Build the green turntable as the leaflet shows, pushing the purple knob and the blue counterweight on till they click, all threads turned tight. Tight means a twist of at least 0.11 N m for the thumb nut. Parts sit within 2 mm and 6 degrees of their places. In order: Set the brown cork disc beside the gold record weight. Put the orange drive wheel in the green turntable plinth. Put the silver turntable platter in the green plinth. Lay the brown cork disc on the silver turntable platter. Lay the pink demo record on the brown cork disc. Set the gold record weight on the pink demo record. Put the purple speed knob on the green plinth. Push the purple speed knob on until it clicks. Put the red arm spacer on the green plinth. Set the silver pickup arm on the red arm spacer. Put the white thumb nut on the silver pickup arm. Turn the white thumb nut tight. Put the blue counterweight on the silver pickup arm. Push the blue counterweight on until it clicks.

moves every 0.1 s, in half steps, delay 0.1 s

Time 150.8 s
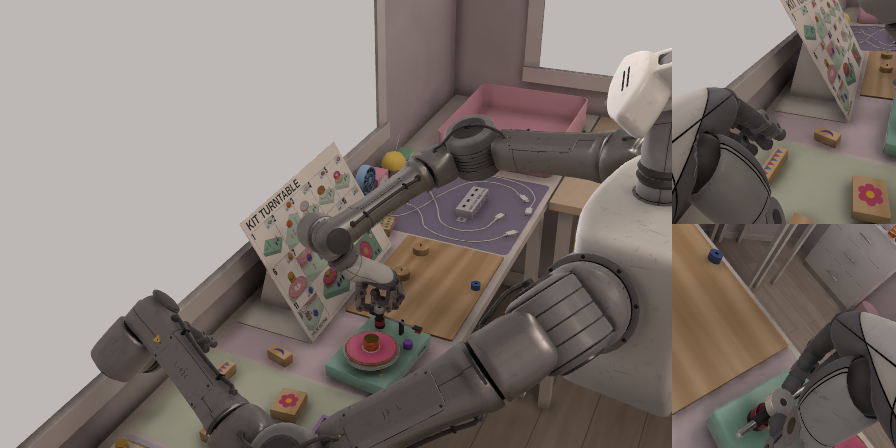C531 R506759593501600500600499496009t517534622i518571623m507548572r489545564e556675610 L430736525548586516520508402104t509510633i525388635m507387635r489387631e476703437

R506500502499500502500t500503499i501496498
R508500502499506504500t500504499
R505500504499542502500t500505499m500500499r500501499
R505500504500580500500t500507499i501496499m500500498r500501498e516510515
R503500503500598500500t500508498i501495499m500500497r500501498
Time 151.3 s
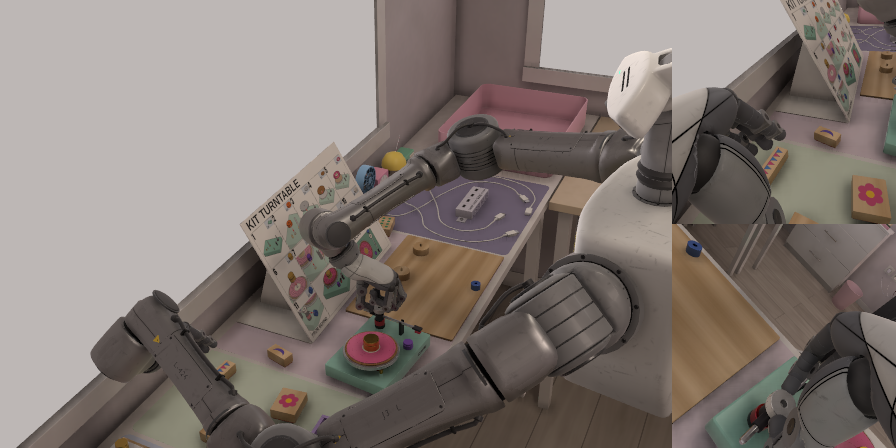C531 R506759593500600500597500475009t517534622i518570622m507548572r489545563e558675612 L430736525548586516520508402104t509510633i525388635m507387635r489387631e476703437

R505500504499602502500t500509498i500494499r500501498
R507500504497604501500t500510497i500493498m500500498e555506553
R508500502497604501500t500511497i501493497r500501499e563498555
R506500502498604499500t500511497m500501499e571496555
R506500502497604501500t500510497r500500499
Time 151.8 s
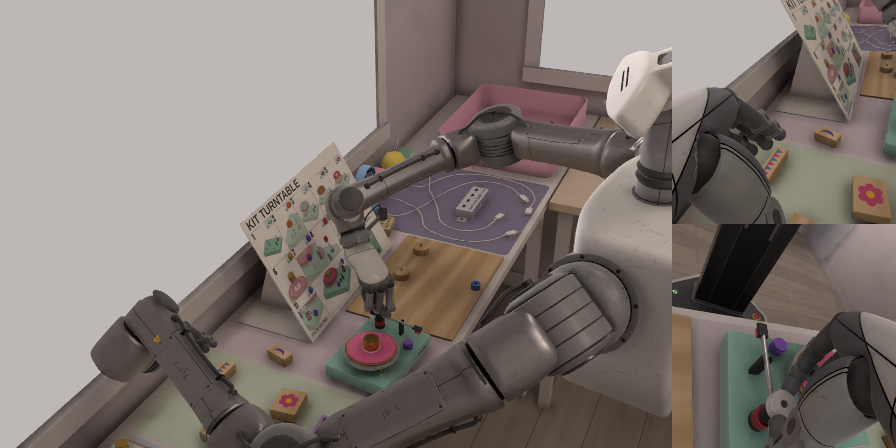C531 R506759594500600501536501407009t517534622i518569622m507548568r489547561e571675624 L430736525548586516520508402104t509510633i525388635m507387635r489387631e476703437

R508500500497602501500t500510497
R508498500497600501500t500510497e572474543
R506500500499590502500t500510497i501493498e555462532
R507500498499580502500t500511497e533450521
R505500497499572504500t500510498e508432509
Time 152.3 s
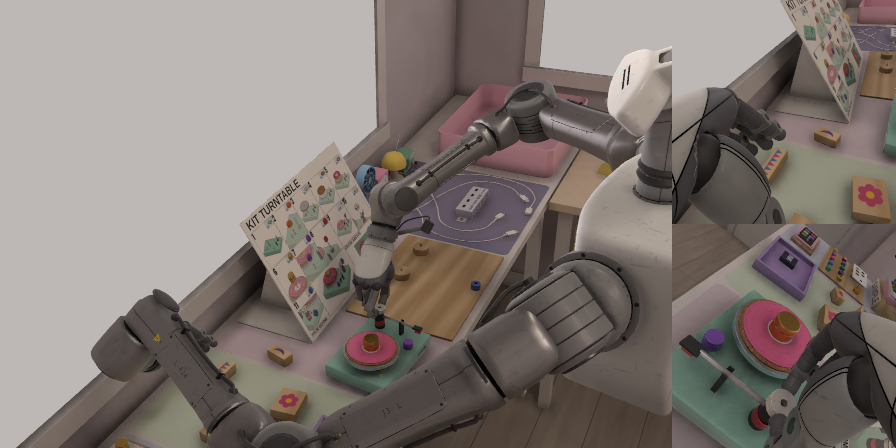C531 R506759594501600501449502414009t517534622i518570622m507549568r489547560e590668636 L430736525548586516520508402104t509510633i525388635m507387635r489387631e476703437

R505500497499560504500t500510497e505456504
R506500494497548501500t500510497e530524511
R507500492497544501500t500510497e558584516
R506500494499546502500t500510497e560598510
R506502494499562502500t500510497e555612498
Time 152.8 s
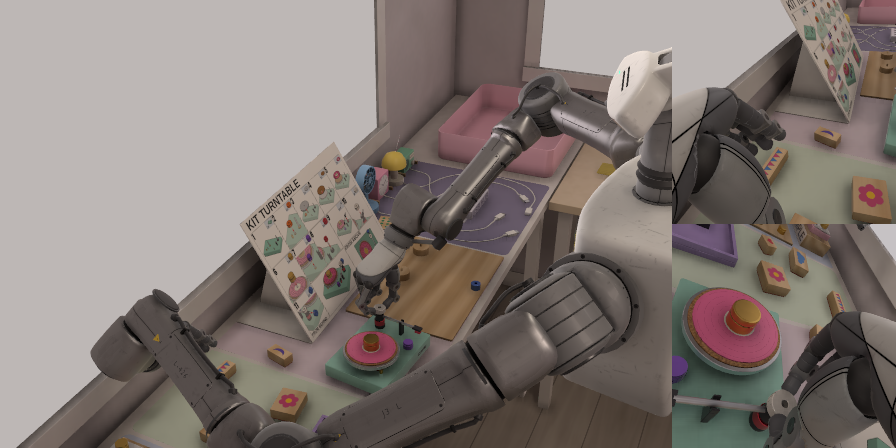C531 R507759594501600500414501449009t517534622i518570623m507549568r489547560e598666640 L430736526548586516520507402104t509510633i525388635m507387635r489387631e476703437

R504502495499584502500t500509497i501493497e548620488
R501498496501570504500t500504499i500497499
R501498496501536504500t500499500i500500501
Ri500501500
Rt500499500
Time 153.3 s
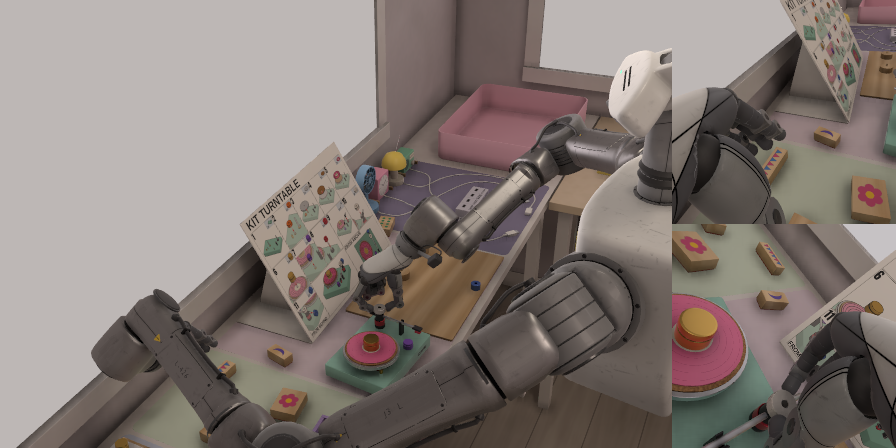C531 R507759594500600499400500497011t517533622i518571624m507549568r489547560e608689638 L430736525548586516520508402104t509510633i525388635m507387635r489387631e476703437

hold
Rt500499500i500502500
hold
R502498501501490498500t500499500i500501500
R502496501503476499500i500499500
R500496500503448499500t500498500m500499503r500499503
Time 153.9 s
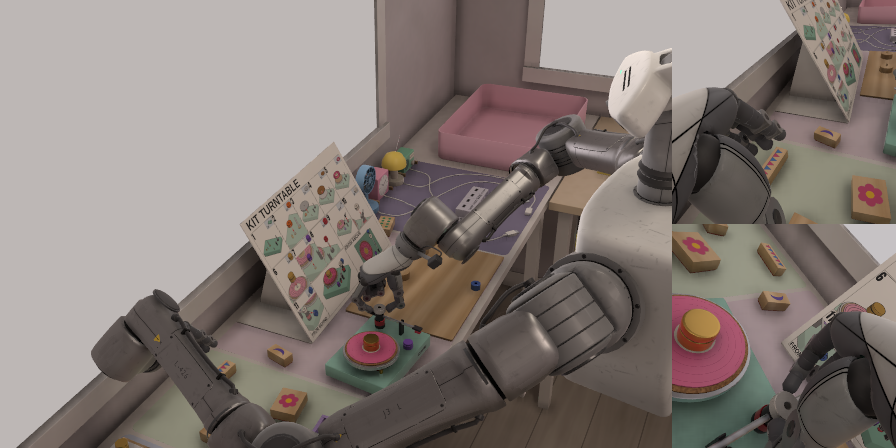C531 R507759594500600500400500494014t516531622i518573623m507549568r489547560e608688638 L430736525548586516520508402104t509510633i525388635m507387635r489387631e476703437

R501500498499420497500m500499506r500498506
R500496500498420499500m500500506r500497507
R498492506499436502500m500500507r500498507e424386487
R500494506500446500500m500499506r500499505e446440485
R499496502500446500500i500501501m500499505e474512490 Le498500508
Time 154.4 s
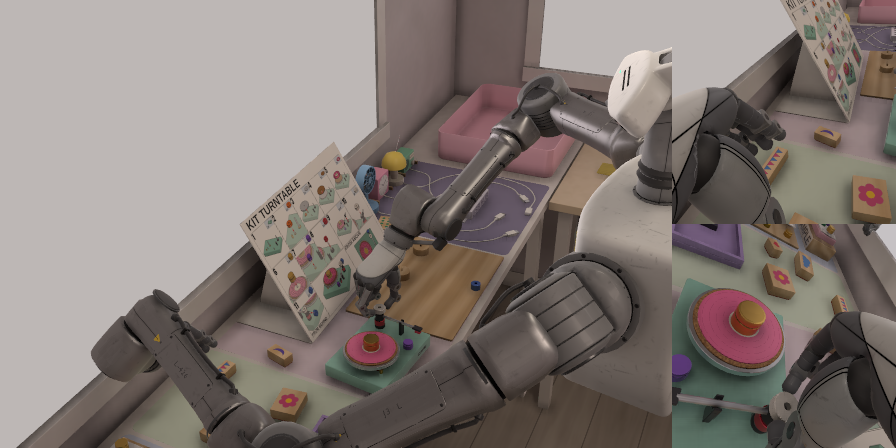C531 R506759594500600501421501439015t516529622i518572623m507548575r489543568e596664639 L430736525548586516520507402104t509510633i525388635m507387635r489387631e476703437

R504496495499430497500m500500502e485570487
R503494497499414497500m500500501r500500501
R504500495499406497500
R502498494499402497500
R502498494499400497500e413524444
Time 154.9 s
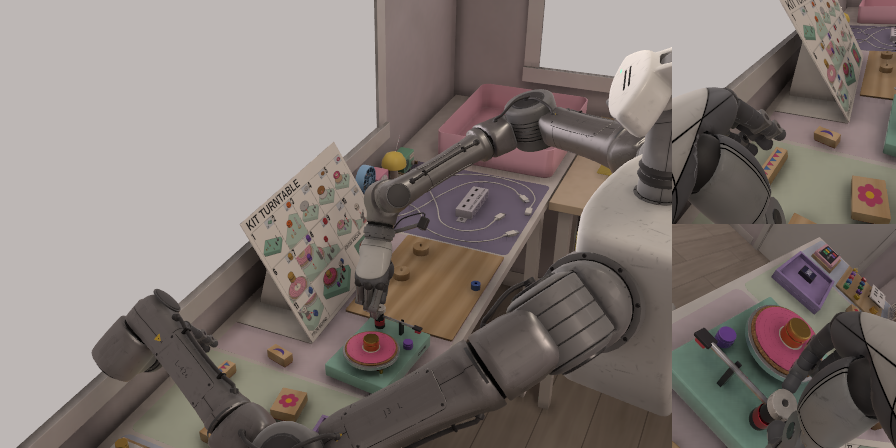C531 R506759594500600501478501402015t516529622i518573624m507547580r489543571e587674634 L430736525548586516520507402104t509510633i525388635m507387635r489387631e476703437

R503496497499402497500
R503496499501402498500
R503498499503402499500e418498435
R503498497503402499500e421486436
R504496499503400497500t500502500i500498500
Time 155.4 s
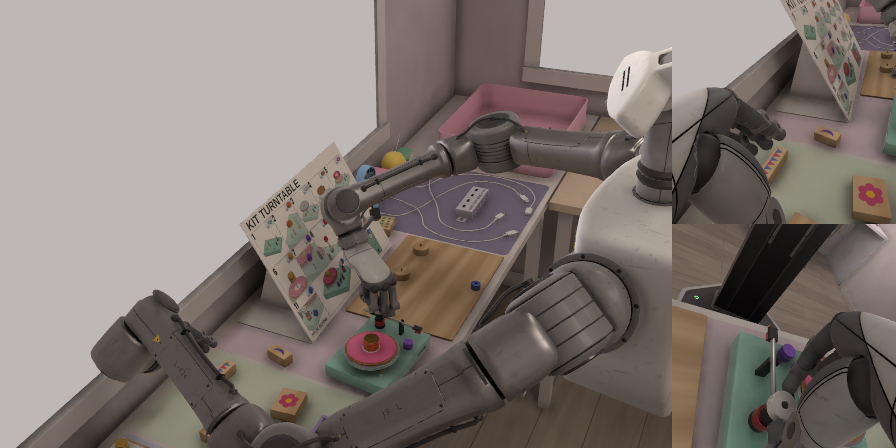C531 R506759594499600500564500423015t516529622i518573624m507547580r489543571e567677621 L430736525548586516520507402104t509510633i525388635m507387635r489387631e476703437

R504498499503402497500t501505500i500495500e450496447
R504498499503406499500t501505500i500494500
R504498499503440499500t501505500i501494500
Rt500502499i500497498
Rt501506498i501494497m500500499r500500498
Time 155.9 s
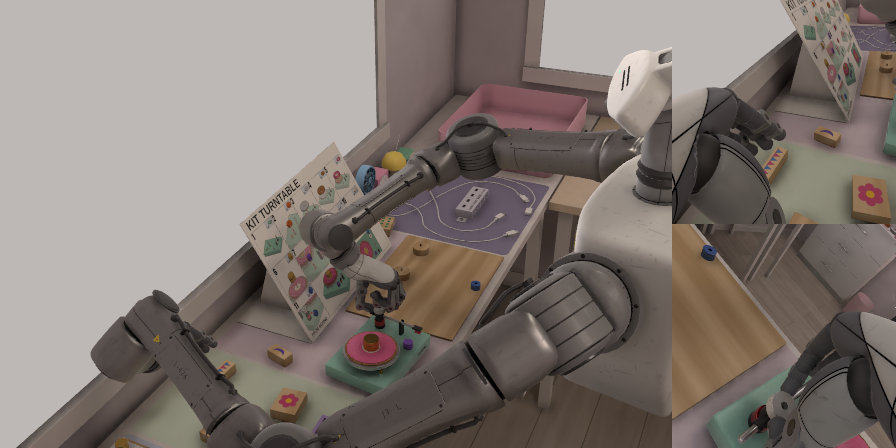C531 R506759593500600500600500493010t517532623i518570625m507547580r489543571e557675611 L430736525548586516520508402104t509510633i525388635m507387635r489387631e476703437

R502498501500506500500t501510497i502491496m500500496r500500497
R502498501500540500500t501511497i502490496r500500497
R502498501500578500500t501510497i502489496m500500497r500500497e513508512
R504498501499596502500t500510497m500500497r500500497
R504498501499602502500t501510497m500500497r500500497
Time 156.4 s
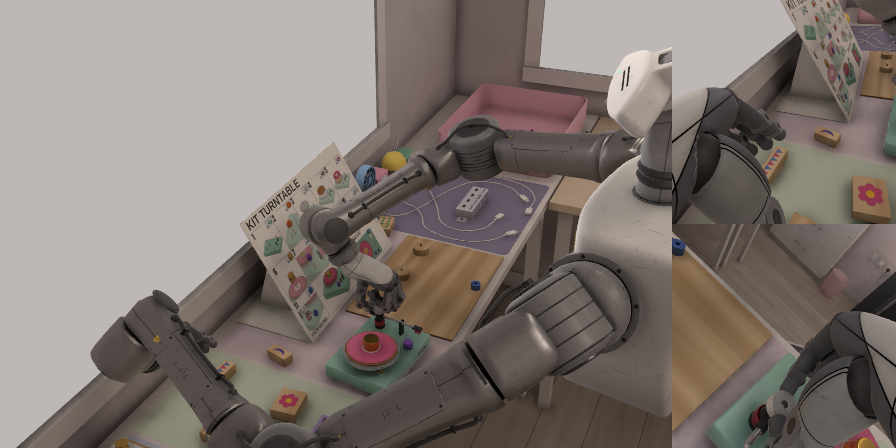C531 R506759593501600500594499465008t517534622i519569624m507547576r489543568e559675613 L430736525548586516520508402104t509510633i525388635m507387635r489387631e476703437

R504498501500602500500t501510497m500500497r500500497e552504548
R504498501500602500500t501510497m500500497r500501497
R504498501499602502500e572494558
R504498501499602504500t501510497m500500497r500501498
R504498501499602504500
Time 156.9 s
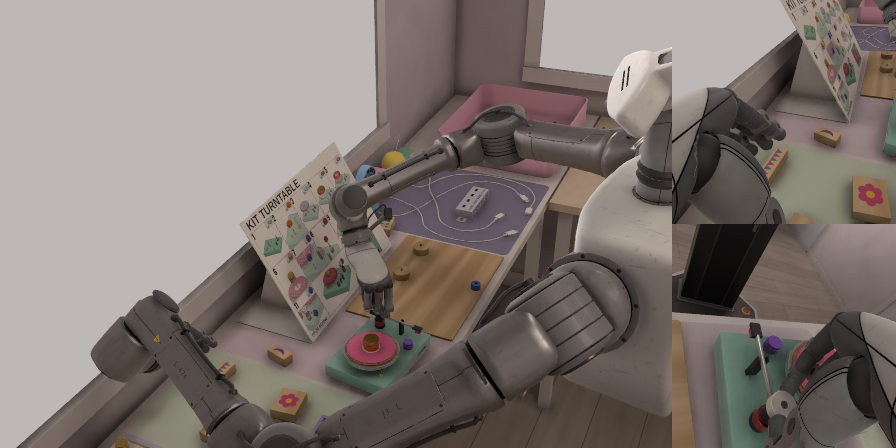C531 R506759594501600502527501404008t517534622i519569624m507547571r489544563e575675627 L430736525548586516520508402104t509510633i525388635m507387635r489387631e476703437

R504498501499600502500t501510497m500501498r500501498e570474543
R504498501499588502500
R504498501499576504500e533456521
R504498501499570504500t501510497i501490496m500501499r500501499
R504498499499562504500e527484513
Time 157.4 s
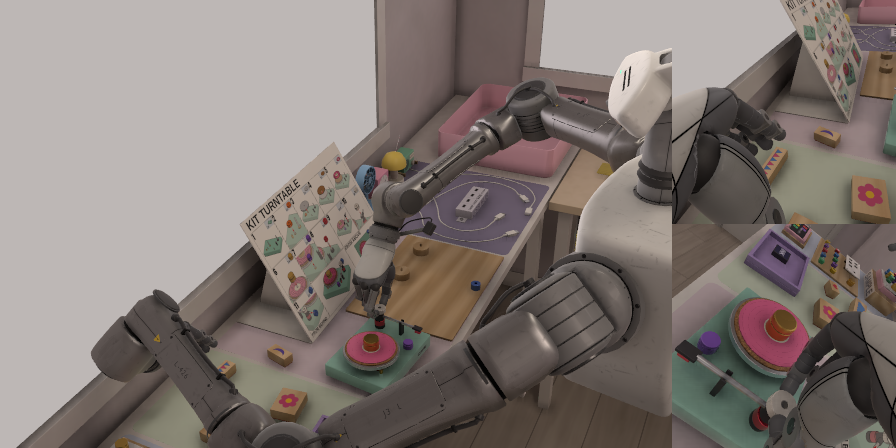C531 R506759594502600501444502417009t517534622i519569624m507548568r489545561e591666637 L430736525548586516520508402104t509510633i525388635m507387635r489387631e476703437

R505498497499558502500e554556515
R505498497499558502500
R505500497499566504500
R503500497501582503500
R503498499501578503500t501506498i501495498
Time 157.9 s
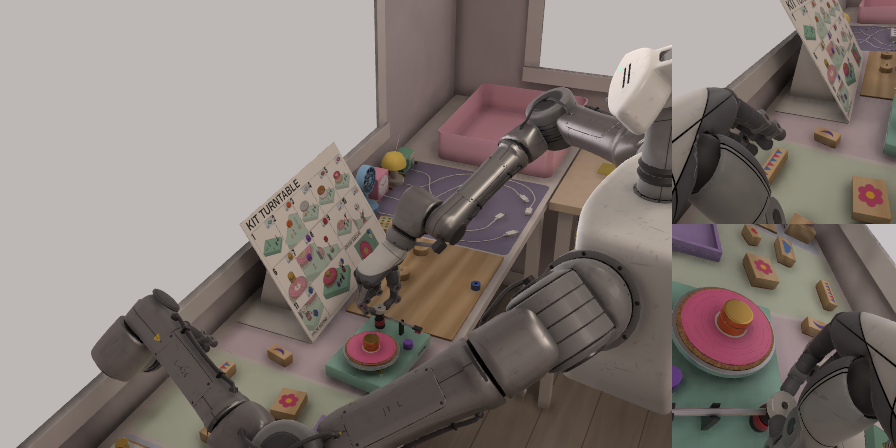C531 R507759594502600500408502461009t517534622i518569624m507549568r489546560e604678640 L430736525548586516520507402104t509510633i525388635m507387635r489387631e476702437

R503496499501546504500t500501500i500499500
R503498499501516503500t500499500i500501500
hold
Rt500499500i500501500
Ri500501500
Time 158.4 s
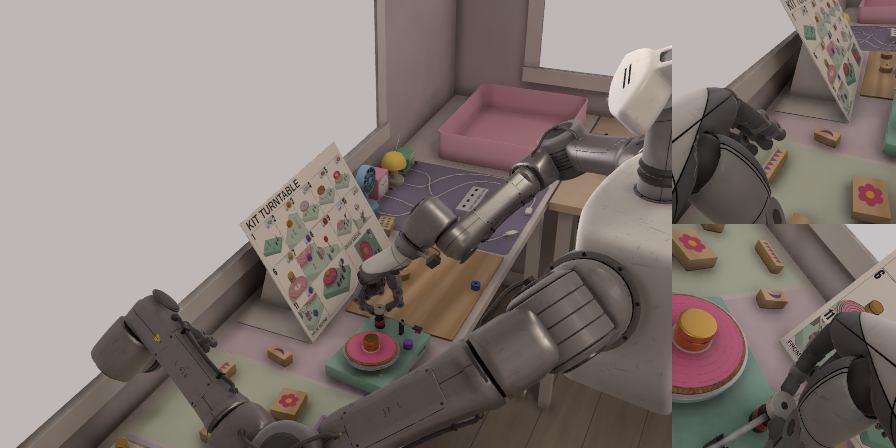C531 R507759594501600500400501497013t516531623i518571624m507549568r489546560e608691637 L430736525548586516520508402104t509510633i525388635m507387635r489387631e476702437

Rt499497500i499503500
hold
Rm500499502r500499502
R503498499500472500500m500498507r500499506
R503500499500432500500i500499499m500498508r500498508
R502498501499418502500m500499508r500498507
R499496502497428501500m500500505r500499505
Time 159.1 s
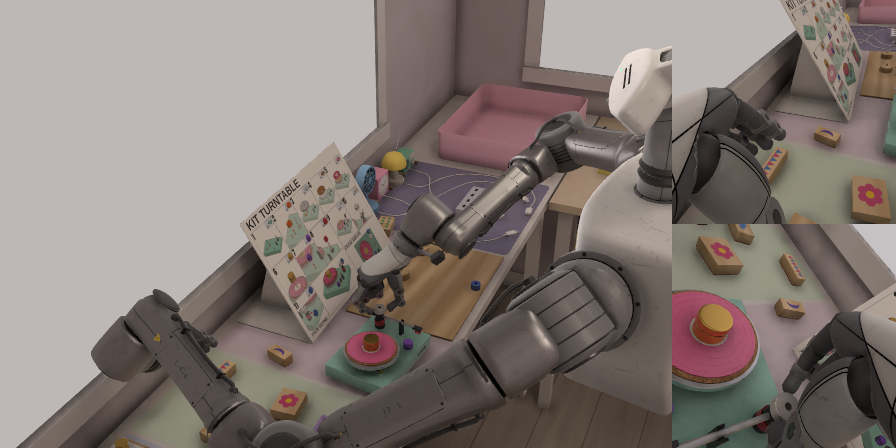C531 R507759593501600501404501474015t516529623i517573624m507547574r489545566e607684639 L430736525548586516520508402104t509510633i525388635m507387635r489387631e476702437

R501494504498440499500m500501504
R500494506500444500500r500500502e433424486
R499496504502440501500m500500501
R501496498500434500500
R504496495498430499500
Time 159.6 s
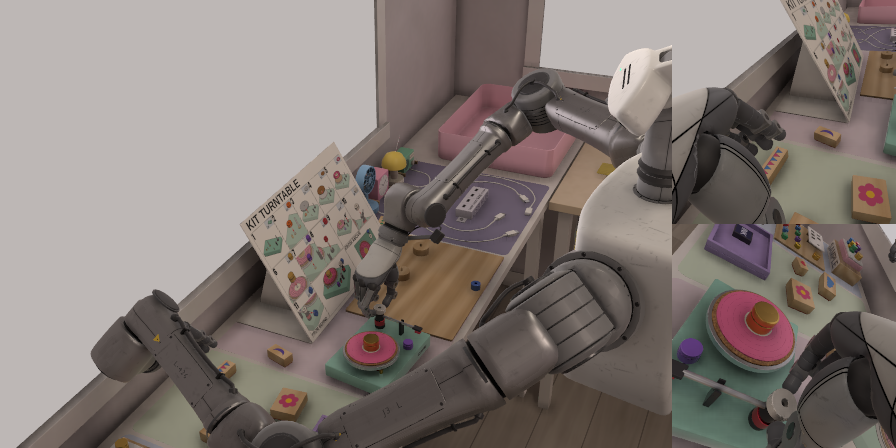C531 R506759595499600501435501424015t516528623i518573623m507547580r489543571e593664638 L430736525548586516520508402104t509510633i525388635m507387635r489387631e476702437

R503496497499416497500
R503496497501404498500
R501496496501398498500e416532447
R501498498501398498500e406518437
R503496499501396498500
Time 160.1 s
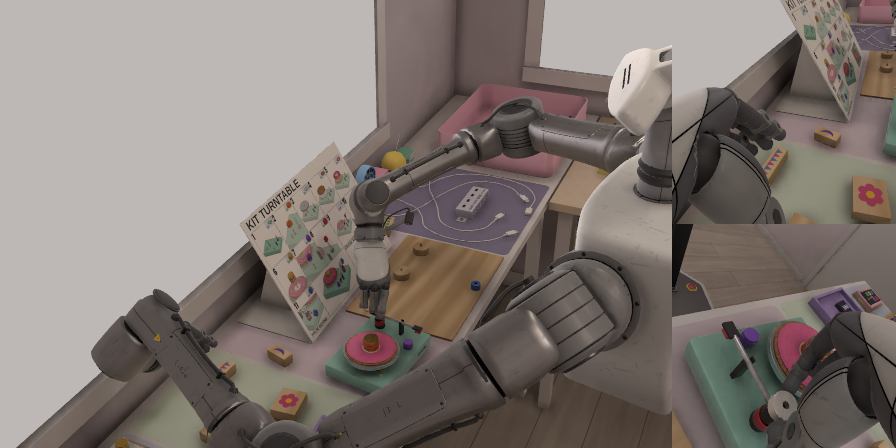C531 R506759594499600500511500401015t516528623i518573623m507547580r489543571e580675630 L430736525548586516520507402104t509510633i525388635m507387635r489387631e476703437

R503496497501396498500e417504430
R503498499503398499500
R504498499503398499500t500503499i500499500
R504496499503396499500t501506499i501496500e450494451
R504498499504404499500
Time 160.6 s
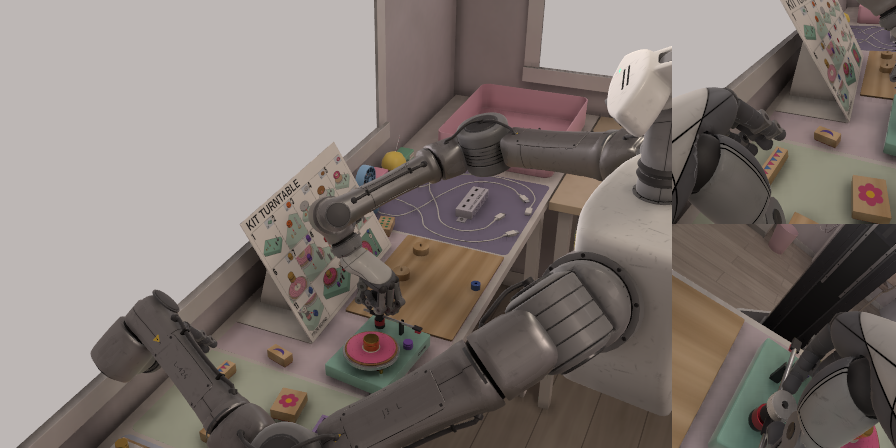C531 R506759593499600499588501452015t516529623i518572623m507547580r489543571e562676615 L430736525548586516520508402104t509510633i525388635m507387635r489387631e476703437

R503496499504442499500t500501500i500495500
R504496501503480499500t500501500i500498499
R504498501500498500500t500505498i501494497m500500498r500500498
R502498501500510500500t501509497i502491496m500500496r500500497
R502498501500544500500t500509497r500500497
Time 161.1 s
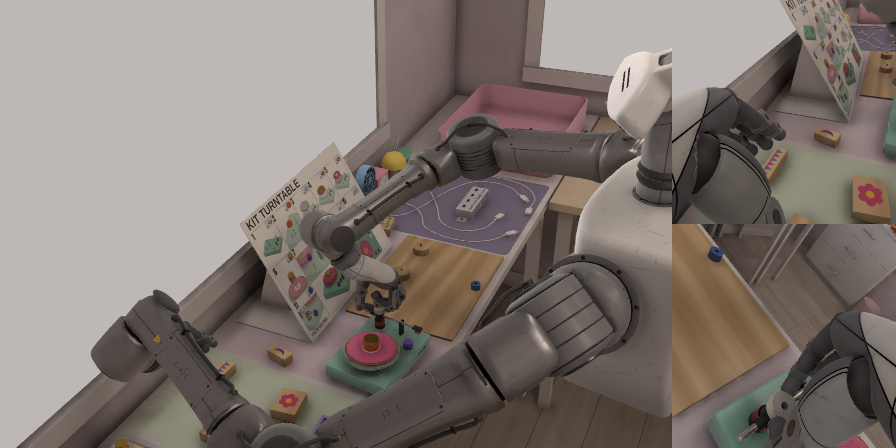C531 R506759593499600500600501495010t517532622i518570623m507547579r489543571e558675611 L430736525548586516520508402104t509510633i525388635m507387635r489387631e476703437

R502498501500580500500t500509498i501491497m500500497r500500497e513508512
R504498501500598500500t500509498m500500497r500500497
R503498503499602502500t500509498m500500497r500500497
R503498503497602501500t500509498m500500497r500500497e554504550
R504498501497602501500t500509497m500500497r500501497
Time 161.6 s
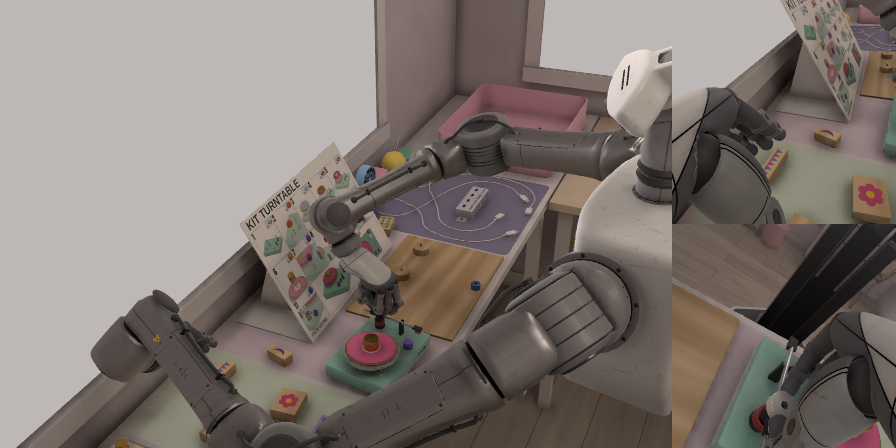C531 R506759593500600501573501432008t517534622i518569623m507547573r489543566e565676618 L430736525548586516520508402104t509510633i525388635m507387635r489387631e476703437

R504498501497602501500
R504498501497602501500t500509497m500500497r500501498e580494554
R504498501499602502500
R504498501499598502500t500509498m500501498r500501498e569470542
R504498501499586504500t500509498
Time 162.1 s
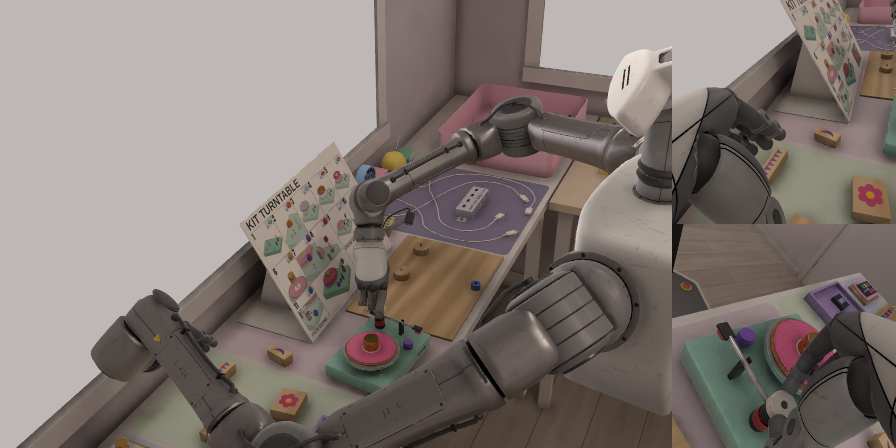C531 R506759594501600501487502401008t517533622i518569623m507547569r489545562e584673633 L430736525548586516520508402104t509510633i525388635m507387635r489387631e476703437

R504498501499574504500t500509497m500502499r500501499e531456520
R504498501499566504500t500509497r500501499e508440509
R504498501499560502500t500509497e518472510
R505498497497554501500t500509498e546544514
R506498495497552503500t500509497
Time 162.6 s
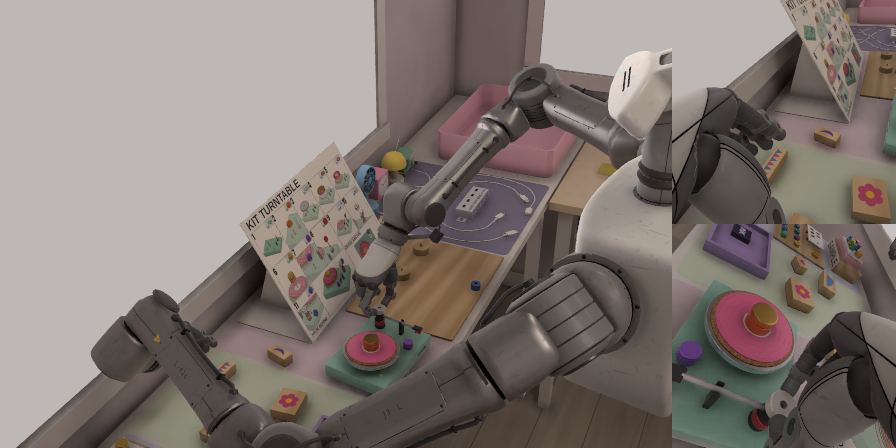C531 R506759594501600501427501432009t517534622i518569623m507549568r489546560e593662638 L430736525548586516520508402104t509510633i525388635m507387635r489387631e476703437

R505500497499558504500t500509497e560602504
R503500497501574503500t500509497e558632489
R503498499501584503500t500506498i501494497
R503496499501558503500t500502500i500498500
R503498499501522503500t500499500i500501500
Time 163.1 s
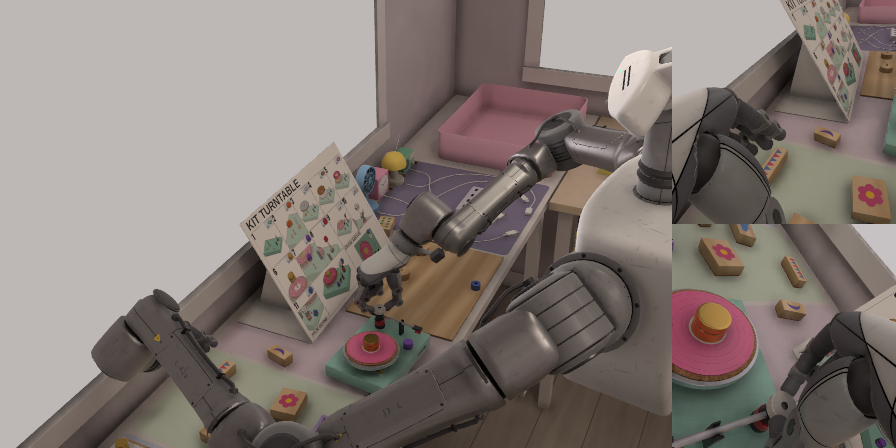C531 R507759594501600500401500488010t517533622i518569623m507549568r489546560e608689638 L430736525548586516520507402104t509510633i525388635m507387635r489387631e476703437

hold
Ri500501500
Rt500499500i500501500
Rt500498500i500503500
R503498499500490500500t500498500
R503500499501452498500i500501500m500499502r500499502
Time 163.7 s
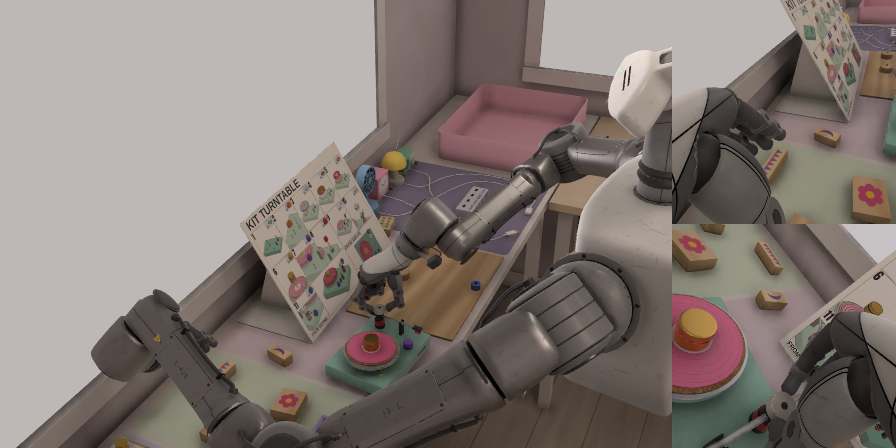C531 R507759594499600500400499497014t516531622i518571624m507549568r489546560e609693637 L430736525548586516520508402104t509510633i525388635m507387635r489387631e476703437

R503500499501420498500t500499500m500499506r500499505
R499496502498420499500m500499506r500497507
R499494502498434499500m500500507r500498507
R501496504500442500500m500500506r500499506
R501496504500438500500m500499505e446458485
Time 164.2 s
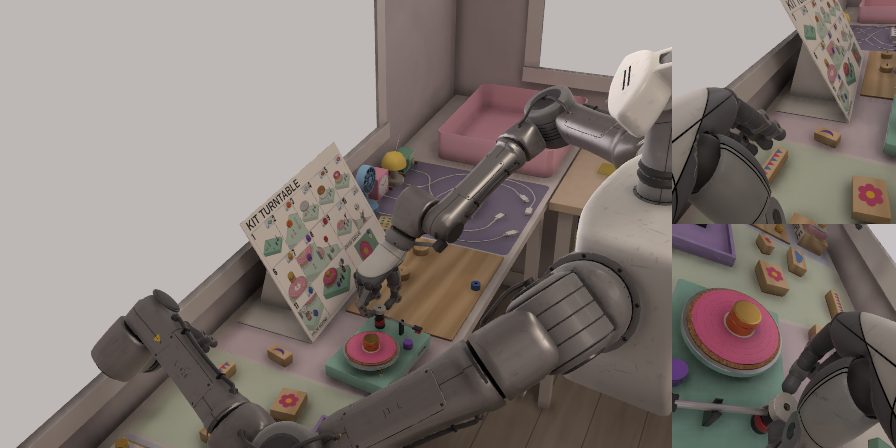C531 R506759594500600500418501443015t516529622i518573624m507548575r489543567e600671640 L430736525548586516520507402104t509510633i525388635m507387635r489387631e476703437

R500494500500432500500m500499503r500500502
R504494495499428497500
R504496495499418497500
R504498495499406497500e431542458
R501498496499400497500
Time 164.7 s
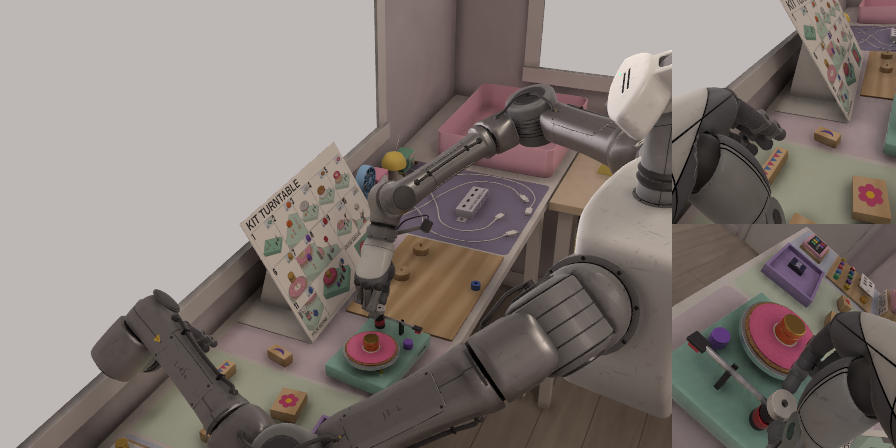C531 R506759594500600501470501405015t516529622i518573624m507547580r489543571e589672635 L430736525548586516520507402104t509510633i525388635m507387635r489387631e476703437

R501498496499396497500e409524436
R503498497501396498500
R503496497501398498500e414504432
R505498497503398499500
R504498499503398499500t500501500i500499500
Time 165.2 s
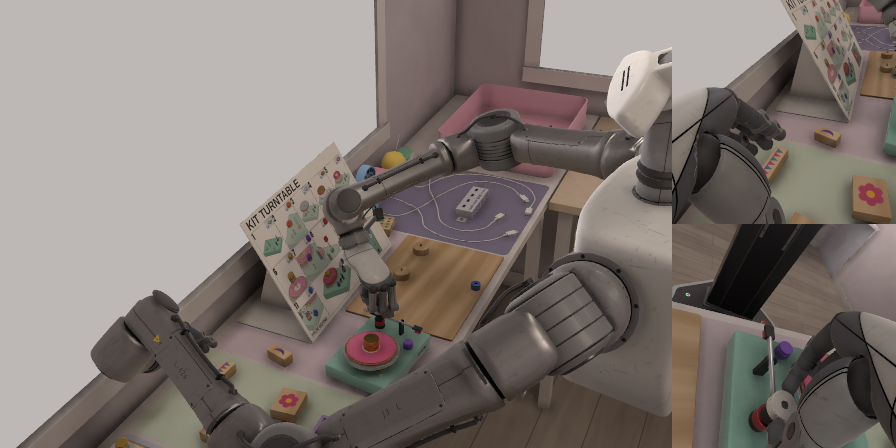C531 R506759594499600499560500420015t516529622i518573624m507547580r489543571e568677621 L430737525548586516520507402104t509510633i525388635m507387635r489387631e476703437

R504496499503398499500t501504500i500495500e449496449
R504498499503400499500t501505500
R503496499503432499500t501505500i501495500
Rt500501500i500498499
Rt500504498i501494497m500500499r500500499
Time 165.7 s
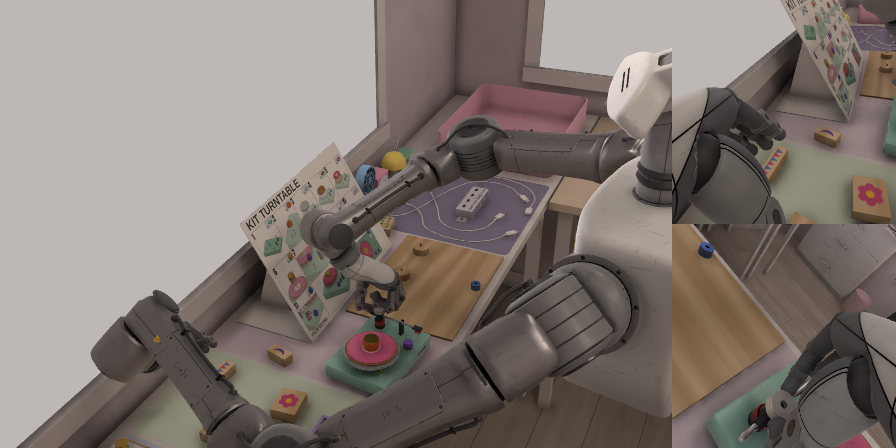C531 R506759593499600500600500493010t517532622i518570625m507547580r489543571e558675612 L430736525548586516520508402104t509510633i525388635m507387635r489387631e476703437

R504500501500504500500t501508497i502491495m500500497r500500497
R504498501500536500500t501510497i502489496m500500496e502504501
R502498501500576500500t501509497r500500497
R501498503500596500500t500509498i501491497m500500497r500500497e526510525
R503498503500602500500t500509497m500500497r500500497
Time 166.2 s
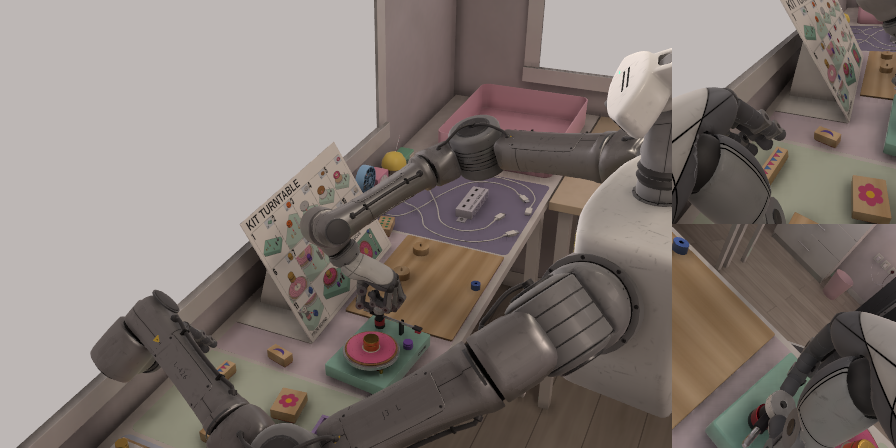C531 R506759593500600500594500467008t517533622i518569624m507547576r489543568e559676613 L430736525548586516520508402104t509510633i525388635m507387635r489387631e476703437

R504498501500602500500t500509498m500500497r500500497e550504547
R504498501497602501500t501509497m500500497r500501497
R503496503497602501500t501509497m500500497r500501497
R506498502497602501500e579492556
R504498501499602502500t501509498m500501497r500501498
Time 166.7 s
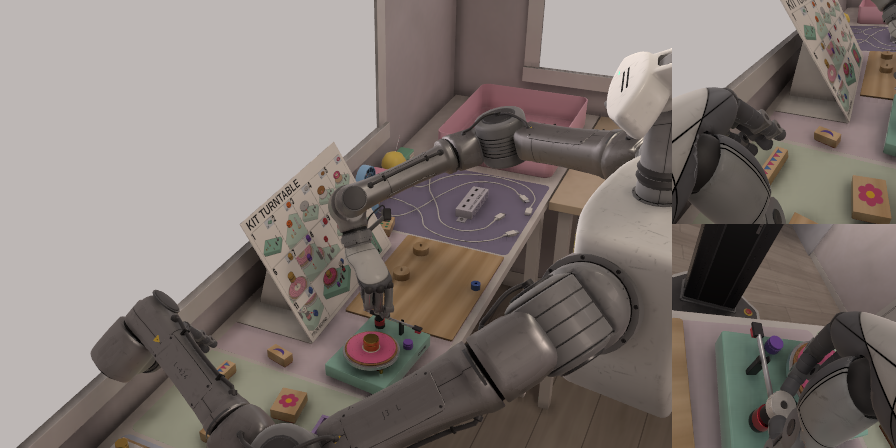C531 R506759594501600501529501404009t517533622i518568623m507547571r489544563e575677627 L430736525548586516520508402104t509510633i525388635m507387635r489387631e476703437

R504498501499602502500
R506498502499592504500e562470536
R506498502499578504500t501509497m500501499r500502499
R504498501499570502500e515442513
R504498499499564502500e518468510
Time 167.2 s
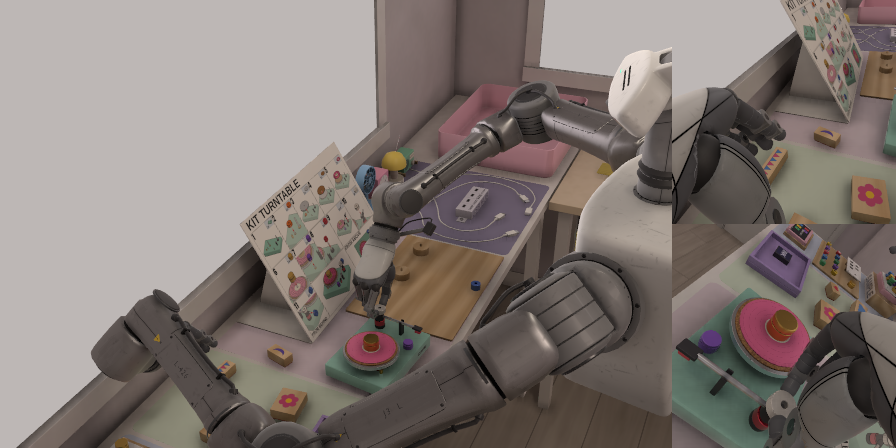C531 R506759594501600501446502416009t517533622i518569623m507548568r489546561e592668637 L430736525548586516520508402104t509510633i525388635m507387635r489387631e476703437

R506498495497558503500e546536514
R506498495497556503500e565594512
R505498497499562502500
R505498497501578503500
R505498497501582503500t500506499i501494498
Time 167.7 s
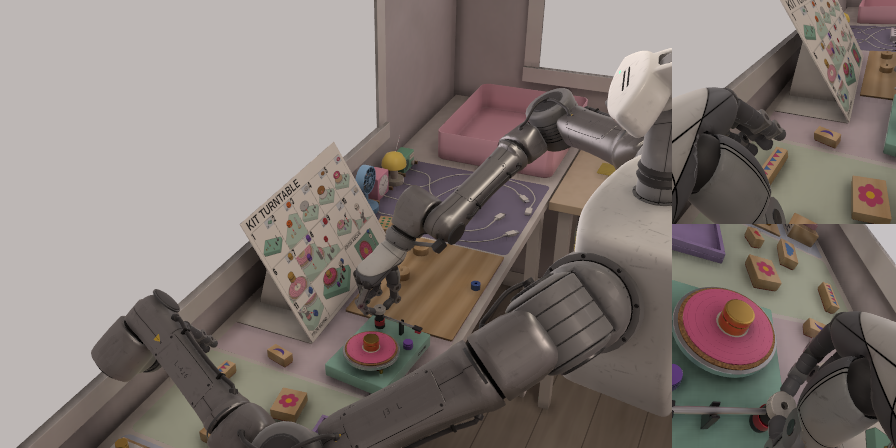C531 R506759594502600500409501459010t517533622i518568623m507549568r489547560e604678640 L430736526548586516520507402104t509510633i525388635m507387635r489387631e476703437

R503498499501554504500t500501500i500499500
R503498499501520503500t500499500i500500499
R503498497i500501500
Rt500499499
Ri500501500
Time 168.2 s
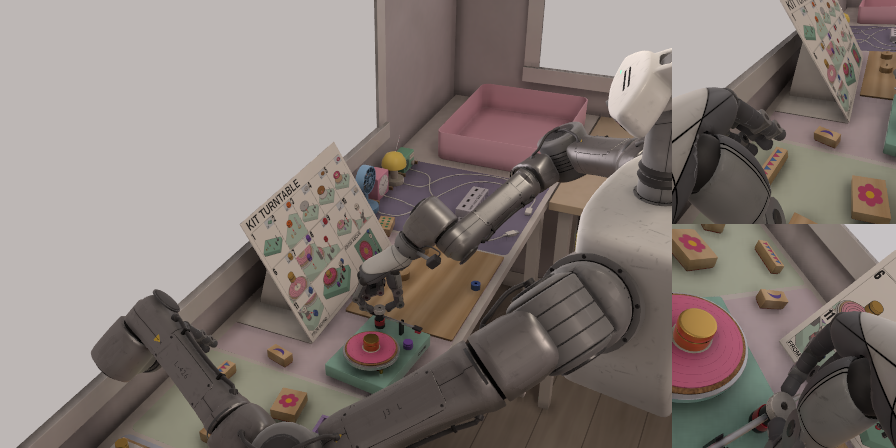C531 R507759594500600500400500497012t516531622i518570624m507549568r489547560e609692637 L430736525548586516520508402104t509510633i525388635m507387635r489387631e476703437

Rt500498500i500502500
R502498501500488500500i500502499
R503500499500448500500m500499502r500499502
R504500499498418499500i500501500m500499506r500498505
R501496504497420501500m500499506r500499506
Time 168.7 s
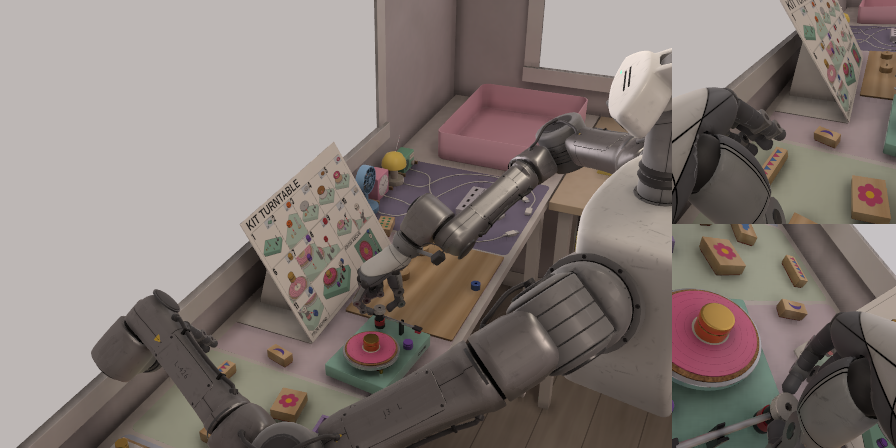C531 R507760593501600501404501472015t516529622i518572623m507548569r489546561e608688638 L430736525548586516520508402104t509510633i525388635m507387635r489387631e476703437

R499494504497432501500m500500507r500499506
R501496504500440500500m500500506r500499505e435422488
R501496504502438501500m500500505r500498504e452478485
R501496498500432500500r500499503
R504496495499426497500
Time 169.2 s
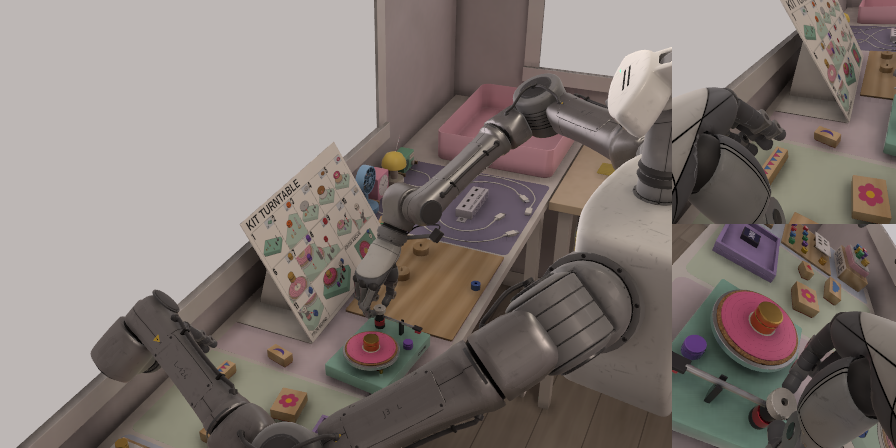C531 R506760595499600501440500420015t516529622i518573624m507547579r489544570e595666639 L430737525548586516520508402104t509510633i525388635m507387635r489387631e476703437

R504494495499416497500
R503496497499404497500m500500501e424536455
R501498496499398497500
R499496496501398498500
R503498497503398499500e410512432
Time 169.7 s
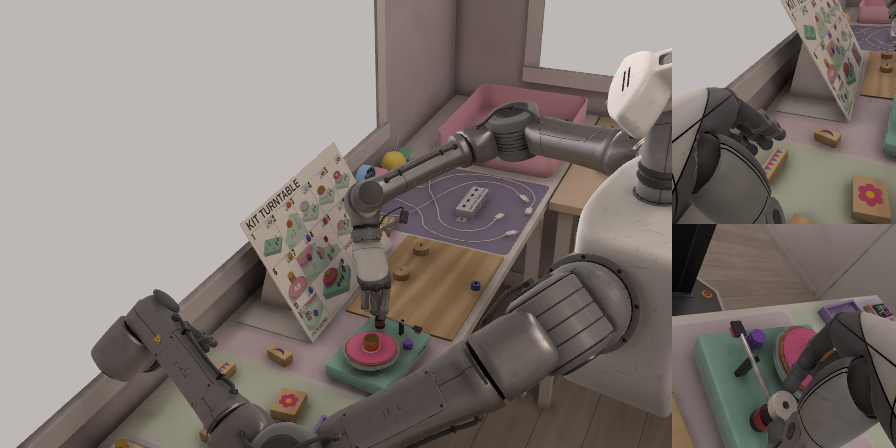C531 R506759594499600499520500402015t516529622i518573624m507547580r489544571e580676630 L430736525548586516520507402104t509510633i525388635m507387635r489387631e476703437

R504498499503398499500
R504496499503398499500e424500435
R504498499503396499500t500501500i500498500
R502498501503396499500t500504500i500495500
R504498501503404499500e462492461
